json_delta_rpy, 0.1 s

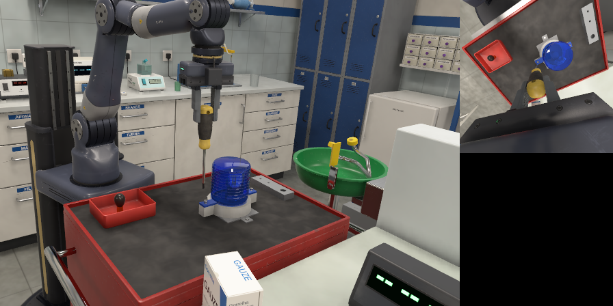R 539 -46 1143, 0 2 -100, 45 89 2, 31. Camera 1088 -727 1358, -54 78 -33, 81 59 7

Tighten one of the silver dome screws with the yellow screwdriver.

{"arm": {"position": {"x": 0.8, "y": 1.8, "z": -3.5}, "rotation": {"roll": -0.2, "pitch": 0.3, "yaw": 2.5}, "grip": 0.20}}
